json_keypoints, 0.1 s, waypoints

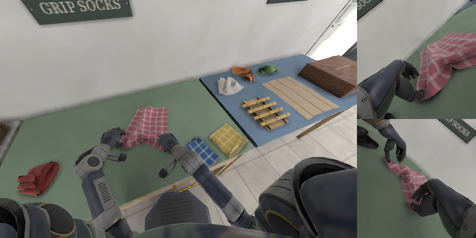R 393 42 820, 35 22 -91, 77 49 41, 11, tips 15 34 124, 21 60 125, 4 60 126, -12 61 122, -27 63 109. L 455 261 826, 41 -4 -91, -91 9 -41, 39, tips 15 -20 124, 21 -74 126, 4 -74 126, -13 -75 121, -28 -76 109. Base. Camera 105 -9 1408, 61 -7 -79, -12 -99 0
{"right": {"points": [350.8, 15.5, 929.7, 380.8, 34.4, 814.1, 404.4, 49.7, 826.8], "thumb": [14.8, 34.3, 124.3], "index": [21.3, 60.1, 125.3], "middle": [4.0, 60.2, 125.6], "ring": [-12.5, 61.0, 121.9], "little": [-27.4, 62.8, 109.4]}, "left": {"points": [405.8, 264.9, 935.5, 427.7, 263.4, 813.8, 481.6, 257.8, 838.1], "thumb": [14.9, -19.8, 124.3], "index": [21.4, -74.3, 125.7], "middle": [3.9, -74.1, 125.6], "ring": [-12.6, -74.7, 121.4], "little": [-27.7, -76.4, 109.3]}, "base": [0.0, 0.0, 0.000]}

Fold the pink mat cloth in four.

{"right": {"points": [348.2, 15.1, 925.7, 373.5, 31.7, 807.8, 404.7, 51.3, 824.2], "thumb": [14.4, 25.3, 126.1], "index": [21.3, 60.7, 125.3], "middle": [4.0, 60.4, 125.7], "ring": [-12.5, 61.1, 121.9], "little": [-27.3, 62.5, 109.3]}, "left": {"points": [383.5, 265.1, 932.1, 401.7, 264.6, 808.8, 463.0, 260.4, 836.3], "thumb": [15.0, -11.5, 125.2], "index": [21.4, -74.7, 125.7], "middle": [3.9, -74.2, 125.6], "ring": [-12.6, -74.8, 121.4], "little": [-27.7, -76.5, 109.3]}, "base": [0.0, 0.0, -0.001]}
